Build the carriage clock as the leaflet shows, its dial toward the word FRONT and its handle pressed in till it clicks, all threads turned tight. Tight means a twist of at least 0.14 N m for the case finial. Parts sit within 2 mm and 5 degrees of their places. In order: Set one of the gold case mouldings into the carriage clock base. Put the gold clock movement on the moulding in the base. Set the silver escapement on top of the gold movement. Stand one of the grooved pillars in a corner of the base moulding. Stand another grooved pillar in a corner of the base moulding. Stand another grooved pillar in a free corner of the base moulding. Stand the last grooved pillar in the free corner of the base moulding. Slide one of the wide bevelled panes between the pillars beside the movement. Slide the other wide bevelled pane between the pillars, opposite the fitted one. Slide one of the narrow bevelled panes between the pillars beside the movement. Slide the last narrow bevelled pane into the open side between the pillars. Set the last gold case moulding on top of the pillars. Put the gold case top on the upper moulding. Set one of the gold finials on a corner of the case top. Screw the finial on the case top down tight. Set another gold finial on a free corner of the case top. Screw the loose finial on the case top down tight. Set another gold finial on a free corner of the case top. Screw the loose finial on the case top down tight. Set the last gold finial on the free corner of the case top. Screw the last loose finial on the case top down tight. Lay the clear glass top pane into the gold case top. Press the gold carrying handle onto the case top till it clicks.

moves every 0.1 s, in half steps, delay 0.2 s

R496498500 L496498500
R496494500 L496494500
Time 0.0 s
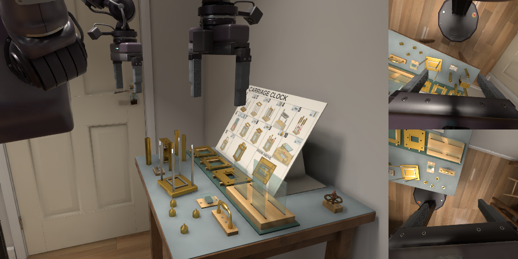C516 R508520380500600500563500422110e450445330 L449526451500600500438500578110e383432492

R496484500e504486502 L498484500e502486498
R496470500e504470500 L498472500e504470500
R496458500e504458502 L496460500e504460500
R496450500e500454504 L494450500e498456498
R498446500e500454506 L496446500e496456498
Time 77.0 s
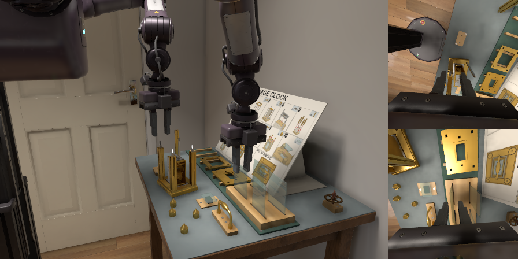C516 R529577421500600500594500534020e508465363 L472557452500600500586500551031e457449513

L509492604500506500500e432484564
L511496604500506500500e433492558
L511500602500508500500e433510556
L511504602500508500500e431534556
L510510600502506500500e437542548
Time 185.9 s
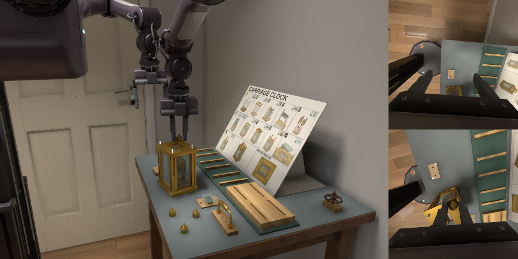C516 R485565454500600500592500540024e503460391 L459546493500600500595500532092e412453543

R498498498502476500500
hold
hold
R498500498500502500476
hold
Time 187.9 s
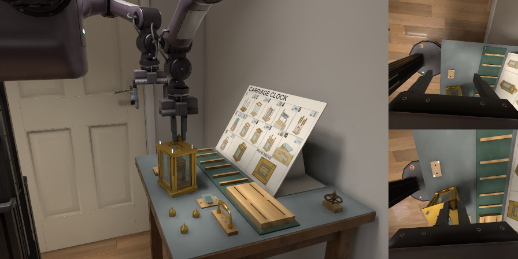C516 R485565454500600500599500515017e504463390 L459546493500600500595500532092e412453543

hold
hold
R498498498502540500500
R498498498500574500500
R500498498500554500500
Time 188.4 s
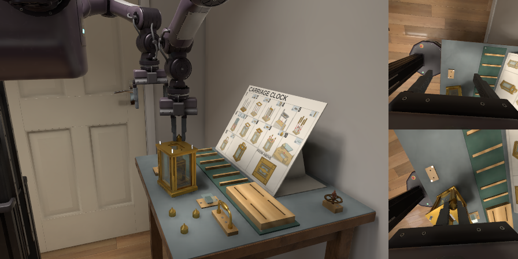C516 R485565454500600500600500495016e504465389 L459546493500600500595500532092e412453543

R500498498500522500500
hold
hold
R500498496500542500500
R500498496500576500500e502518498
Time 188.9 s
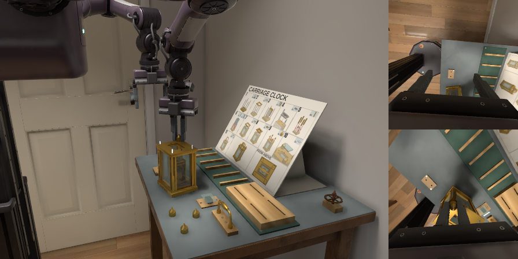C516 R485565454500600500596500471016e504467389 L459546493500600500595500532092e412453543

R500500496500556500500
hold
hold
R500500496500500498500
hold
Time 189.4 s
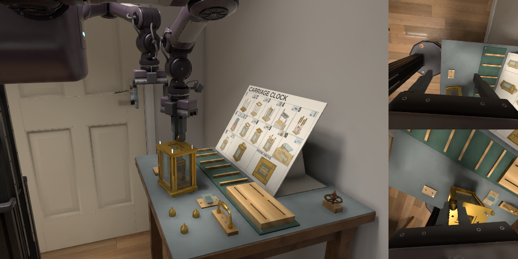C516 R485565454500600500579500438016e505470388 L459546493500600500595500532092e411454543

hold
R500500496500494500510
R500500496500484500508
R500500496500460500500
R498500496500436498500
R498498496500416498500
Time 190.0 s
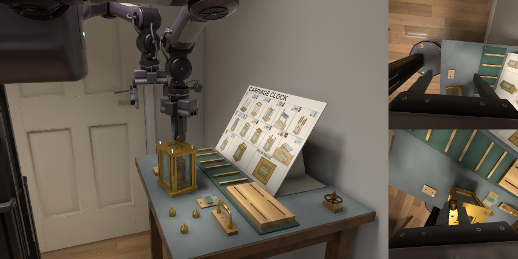C516 R485565454500600500583500445017e505469388 L459546493500600500595500532092e411454543

R498498496500402500500e496468512
R498498498500398500500
R498498498500398500500
R496500498500396500500e492468514
R498498498500404500500
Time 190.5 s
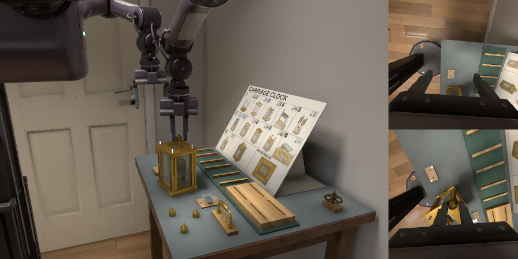C516 R485565454500600500597500526024e503462390 L459546493500600500595500532092e411454543

R498498496500440500500
R498498496
hold
hold
R500498498502500500476
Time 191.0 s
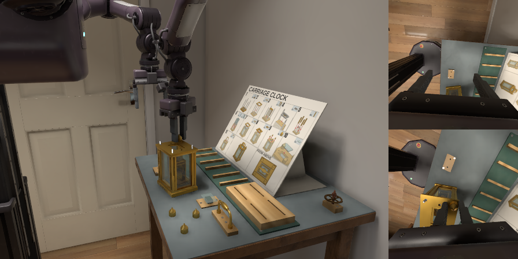C516 R485565454500600500568500573024e502458392 L459546493500600500595500532092e411454543

hold
R498500498
hold
hold
hold
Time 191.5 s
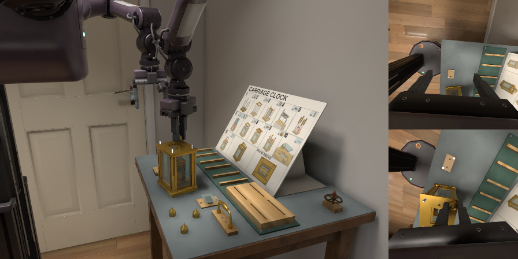C516 R485565454500600500568500573016e502458392 L459546493500600500595500532092e411454543

R498500498500506500500
R498500498500540500500
R498500498500572500500
R498500496500554500500e502514498
R500500496500522500500
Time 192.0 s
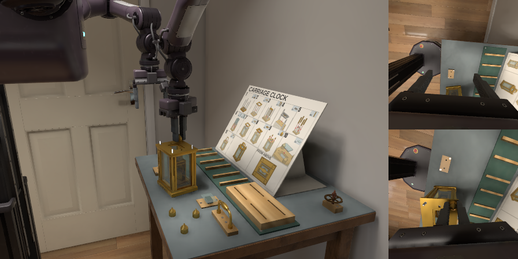C516 R485565454500600500585500552016e503460391 L459546493500600500595500532092e411454543

hold
hold
hold
hold
R498500496500542500500
R498500496500576500500
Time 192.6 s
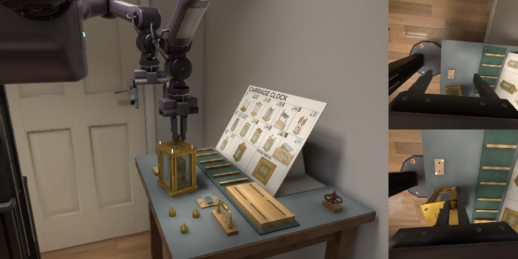C516 R485565454500600500590500544016e503460391 L459546493500600500595500532092e411454543

R498500498500556500500
R498500498500520500500
hold
hold
R498500498500540500500
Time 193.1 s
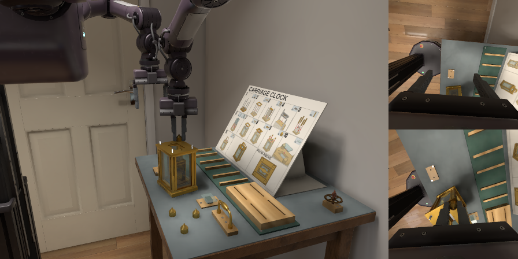C516 R485565454500600500600500509016e504464389 L459546493500600500595500532092e411454543

R498500498500574500500e502520496
R500500498500556500500
hold
hold
hold
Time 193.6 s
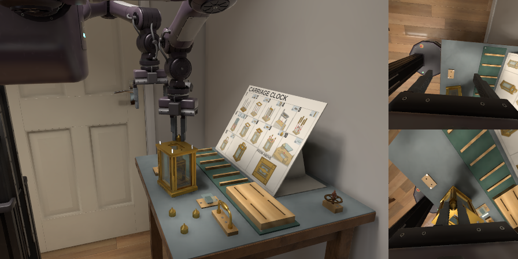C516 R485565454500600500596500473016e504467389 L459546493500600500595500532092e411454543

R500498498500502500515
hold
hold
hold
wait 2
R496496496
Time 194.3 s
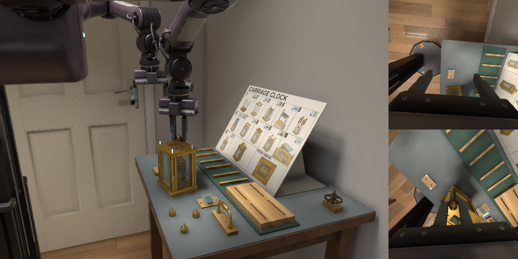C516 R485565454500600500596500473031e504467389 L459546493500600500595500532092e411454543

R496484496
R498470496500498500500e498466502
R498448490500482500500e498440494
R496432480500464500500e498436482
R497442458500446500500e503448462
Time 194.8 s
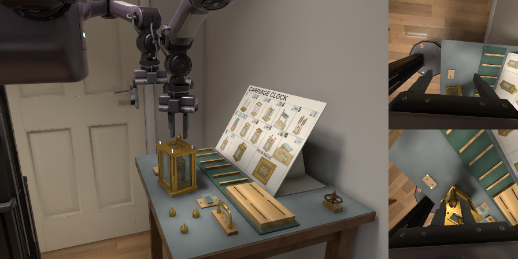C516 R485560453500600500597500475031e504460388 L459546493500600500595500532092e411454543

R496464438500434500500e507460446
R496486430500428500500e507472444
R496500430500426500500e505480448
R496510436500426500500e503486454
R495516440500426500500e503496456
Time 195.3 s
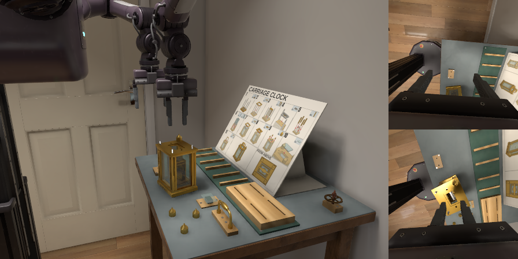C516 R485550440500600500595500531031e505449375 L459546493500600500595500532092e411454543

R495520444500426500500e503506460
R495524446500426500500
R495528446500426500500
R497530448500426500500
R497532450500426500500
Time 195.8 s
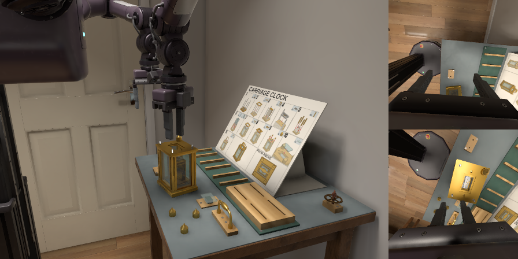C516 R484555425500600500552500586031e506449363 L459546493500600500595500532092e411454543

R497536452500426500500e498502482
R497542456500426500500e505524470
R497546458500426500500e507552460
R497552460500426500500e505562458
R497558464502426500500e501564462
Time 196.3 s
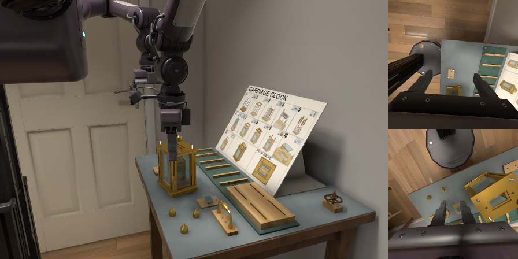C516 R483566412500600500484500599031e507455355 L459546493500600500595500532092e411454543

R497562472502432498500e499570466 Le504502500
R498564480500440498500e496568480
R498556488500456500500
R498544496500476500500e498536502
R498530500500490500500e496534498
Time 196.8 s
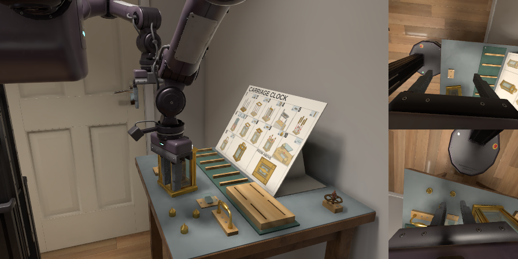C516 R483583404500600500430500571031e507472348 L459546493500600500595500532092e411455543

R498518498e496524492
R498508498e498510498
Re500504498
hold
hold
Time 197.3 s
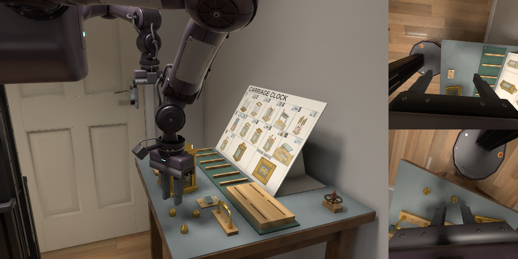C516 R483589404499600500425500566031e506477347 L459546493500600500595500532092e411455543

hold
hold
hold
R498498500
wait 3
R500514498 Le508490498
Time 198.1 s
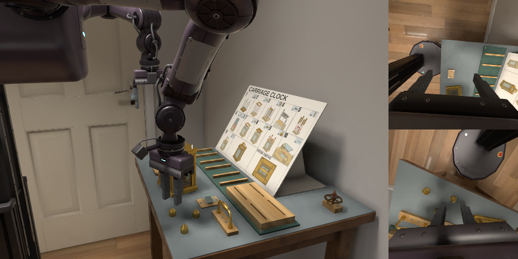C516 R483589405499600500425500566031e506477347 L459546493500600500595500532092e411455543

R500530498500498498500
R500540498
R498542498e494534502
R498532500e492532494
R498520500e492526492
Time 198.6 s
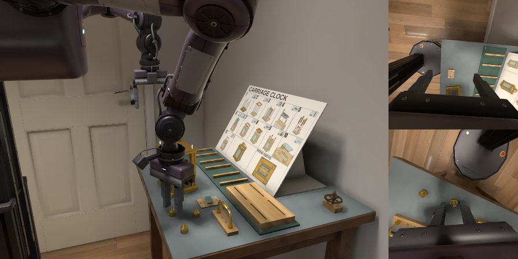C516 R483597405500600500424500565031e505482349 L459546493500600500595500532092e412453543

Re496512496
hold
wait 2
R498502498500500500469
hold
hold
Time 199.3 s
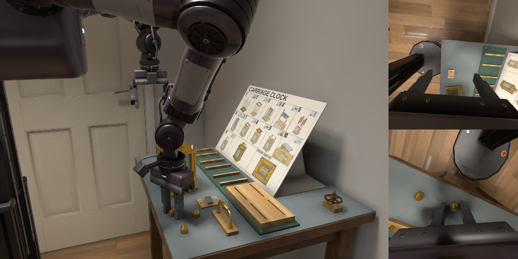C516 R483599405500600500424500565031e504485348 L459546493500600500595500532092e412453543

hold
hold
hold
R498494498
R498478498500496500500
R498454500500482500500
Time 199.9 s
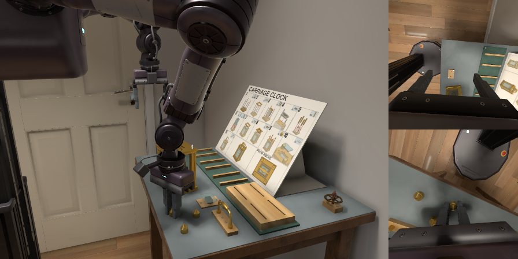C516 R483599405500600500424500565016e504485348 L459546493500600500595500532092e412453543

R498428504500460500500
R496414512500442500500
R492412518500432500500
R489418524500428500500e511438524
R489426530500426500500
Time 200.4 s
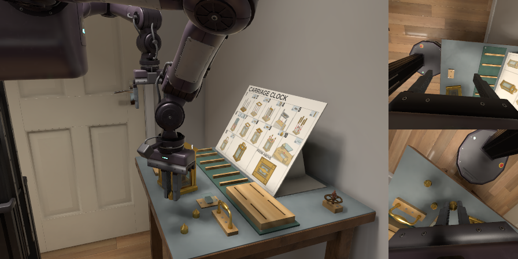C516 R483582407500600500407500536016e506473348 L459546493500600500595500532092e412453543

R489432534500426500500
R487436540500426500500
R485442544498426500500
R483448548500426500500
R483452554500426500500
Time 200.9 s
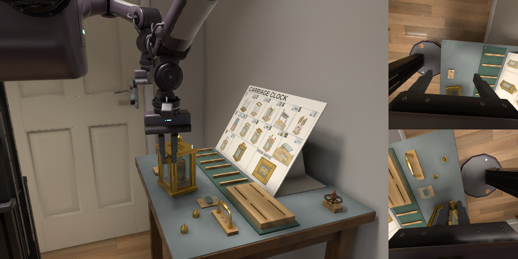C516 R479562418500600500409500459016e508459359 L459546493500600500595500532092e412454543

R481456560500426500500e492460564
R478462567500426500500e488466574
R476472573500428500500e486476576
R476488571502436500500e482486574
R480510564502446500500
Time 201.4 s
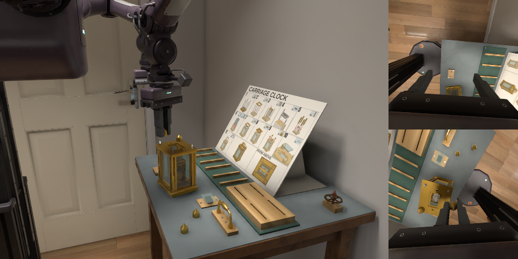C516 R474551435500600500457500410016e505449377 L459546493500600500595500532092e412453543

R487526544500462500500
R494538516500480500500
R496536500502492500500
R498524496
R500512496
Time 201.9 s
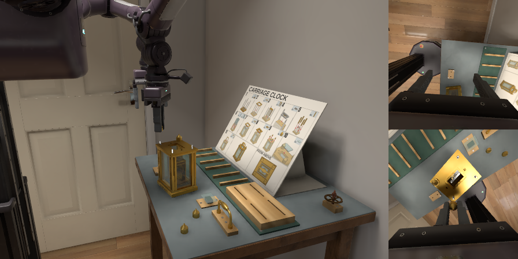C516 R471557446500600500486500401016e503452389 L459547493500600500595500532092e412453543

hold
hold
hold
R498500498
R498502498
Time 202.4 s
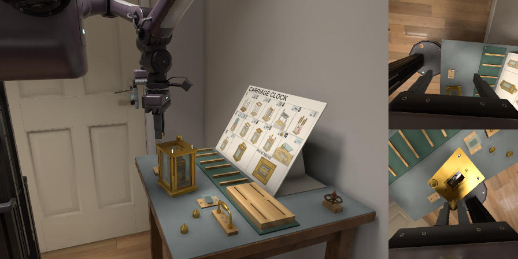C516 R471560446500600500486500401016e503453390 L459546493500600500595500532092e412453543

R498508498
R498512498
R498514496
R498512496
R498508498
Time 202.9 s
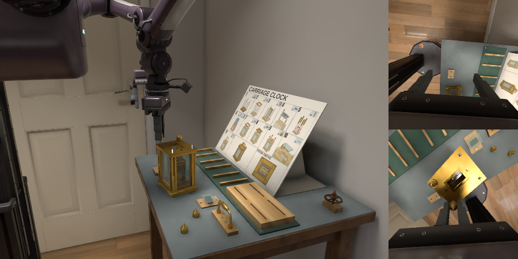C516 R471562446500600500486500401016e503455391 L459546493500600500595500532092e412453543

R498506498
hold
hold
hold
R498502498
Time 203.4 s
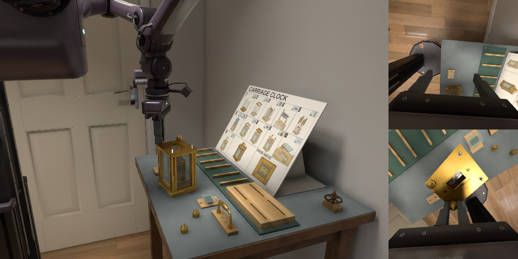C516 R471564446500600500486500401016e503456391 L459546493500600500595500532092e412453543

R498506498500504500500
R498506498500528500500
R498502498500558500500
R498502498502584500500
R498502498502602500500
R498502498500610500500
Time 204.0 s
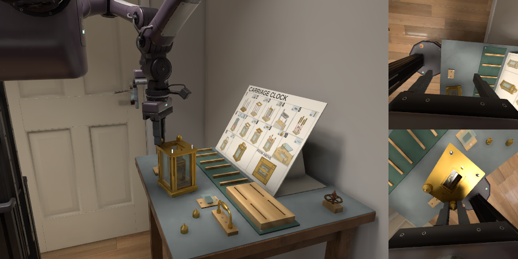C516 R471565446500600500457500410016e504460390 L459546493500600500595500532092e412453543

R498502498500610500500
R498502498500610500500
R496502496500612500500e502514494 Le502498500
R496502496502610500500e500502500
R496502496500610500500e500506500
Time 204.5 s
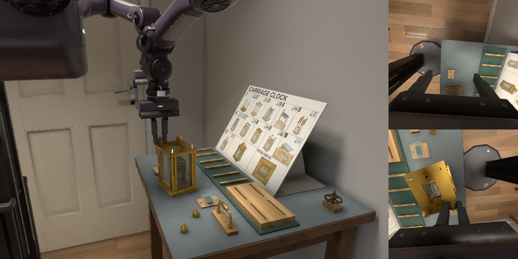C516 R471565446500600500401500489016e505467387 L459546493500600500595500532092e412453543

R494502496500612502500e500504500
R494502496500610502500e500504500
R494502498500610502500e500498502
R494502498500610500500
R492502498500612500500e500502502
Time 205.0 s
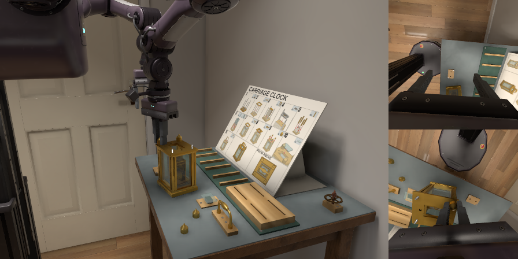C516 R472565446500600500449500586016e505467387 L459547493500600500595500532092e412453543

R492502498502612502500e500500500
R494502500502610502500e500502500
R494502500500610502500e500506500
R494502500500610502500e500500502
R494502500502612500500e500498502
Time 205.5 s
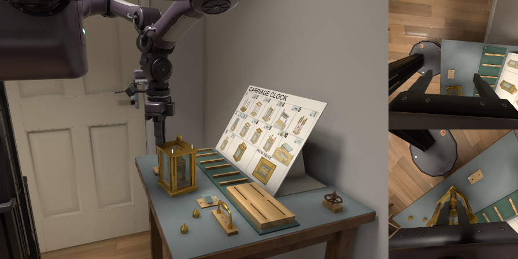C516 R472565445500600500539500592016e505467387 L459546493500600500595500532092e412453543

R494502500502610500500e500504500
R494502502500610502500e500502500 Le504500500
R494502502500610502500
R494502502502610500500e500506500
R496502502502612500500e500502500
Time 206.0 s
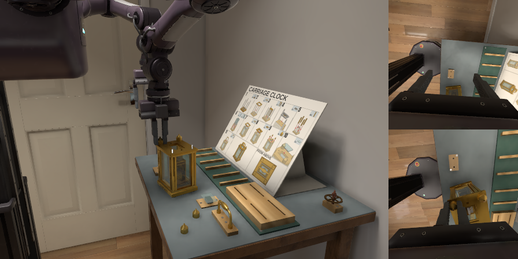C516 R471565445500600499600500504016e505468387 L459546493500600500595500532092e412453543

R496502502502604500500
R496502502502566500500
hold
hold
hold
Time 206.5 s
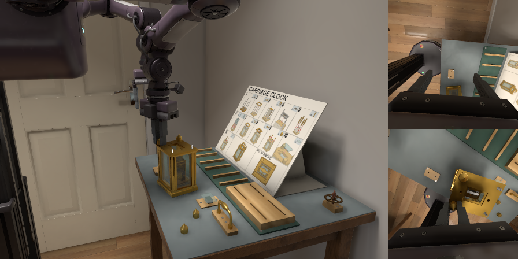C516 R471565445500600500578500438016e505470386 L459546493500600500595500532092e412454543

R496502502500494500510
R496502502502486500508
R496502502502464502500
R496500502502438502500e500478506
R498500498500410500500
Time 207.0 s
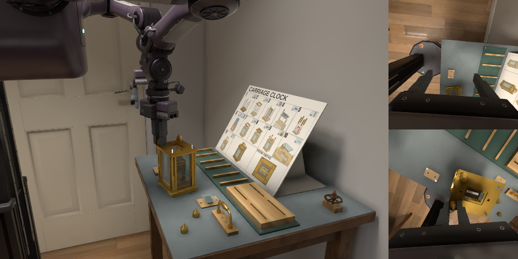C516 R471565446500600500586500449021e505469387 L459546493500600500595500532092e412454543

R498498498500392498500
R498498496502384500500e496466510
R500498496502382500500
R500498496500382500500
R498498498500382500500e490464516
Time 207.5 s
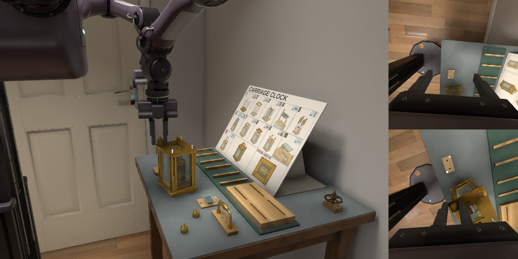C516 R471565446500600500590500544024e504460390 L459546493500600500595500532092e412453543

R498498498500380500500
R498498498500382500500
R498498498502382500500e486462516
R500498496502382500500
R500498496500382500500
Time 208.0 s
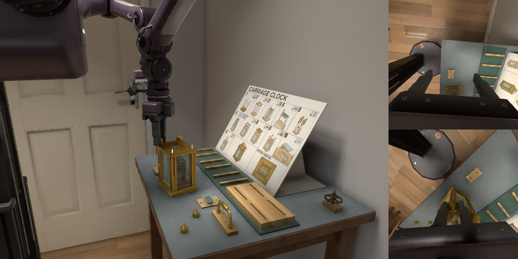C516 R471565446500600500499500600024e500451394 L459546493500600500595500532092e412454543

R500498496500382500500e477462521
R498498498502382500500
R498498498502382500500
R498498498500382500500e486482512
R498498496500382500500e496496504
